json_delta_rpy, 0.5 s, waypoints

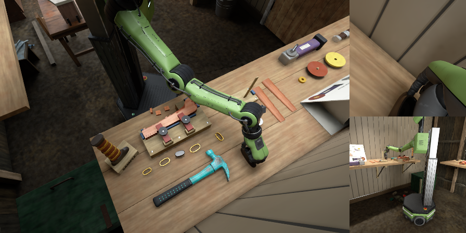R 653 -535 857, -7 -3 -100, 69 -73 -3, 39, tips 15 10 124, 15 84 126, 7 44 69, -10 41 61. Base. Camera 390 -784 1623, -9 42 -90, 98 18 -1

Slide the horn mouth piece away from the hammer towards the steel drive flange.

{"arm": {"position": {"x": -1.1, "y": 1.1, "z": -0.7}, "rotation": {"roll": -1.6, "pitch": 2.2, "yaw": 4.2}, "grip": 0.25, "thumb": {"thumb_x": 0.0, "thumb_y": 3.3, "thumb_z": 0.0}, "index": {"index_x": 0.0, "index_y": -3.1, "index_z": 0.0}, "middle": {"middle_x": 0.0, "middle_y": 0.0, "middle_z": -0.1}, "ring": {"ring_x": 0.0, "ring_y": 0.0, "ring_z": 0.6}}, "base": {"forward": -0.1, "left": 0.0, "turn_left": 0.1}}
